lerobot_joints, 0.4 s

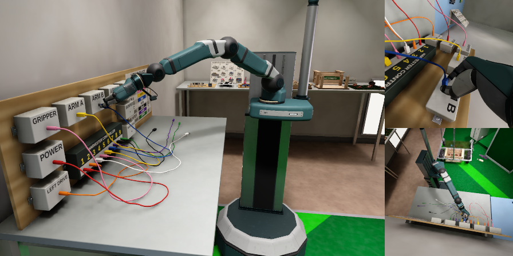R joints 49 53 57 2 -72, 599 -651 268, 1 -88 -48, 100 1 0, 3, tips 17 35 123, 16 60 125, 7 45 63. Torso joints 635. Base. Camera 1490 -96 491, -93 -22 -31, -22 97 -1
{"j1.pos": 48.6, "j2.pos": 53.2, "j3.pos": 57.2, "j4.pos": 2.3, "j5.pos": -71.6, "grip.pos": 3, "thumb_x.pos": 17.3, "thumb_y.pos": 34.9, "thumb_z.pos": 123.1, "index_x.pos": 15.5, "index_y.pos": 60.2, "index_z.pos": 125.3, "middle_x.pos": 6.7, "middle_y.pos": 45.2, "middle_z.pos": 62.9, "t1.pos": 634.9, "forward.pos": 0.0, "left.pos": 0.0, "turn_left.pos": 0.0}

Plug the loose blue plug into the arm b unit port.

{"j1.pos": 49.0, "j2.pos": 53.0, "j3.pos": 57.4, "j4.pos": 2.1, "j5.pos": -71.7, "grip.pos": 0, "thumb_x.pos": 14.7, "thumb_y.pos": 45.6, "thumb_z.pos": 119.5, "index_x.pos": 18.1, "index_y.pos": 45.7, "index_z.pos": 121.1, "middle_x.pos": 6.6, "middle_y.pos": 45.3, "middle_z.pos": 62.9, "t1.pos": 634.9, "forward.pos": 0.0, "left.pos": 0.0, "turn_left.pos": 0.0}
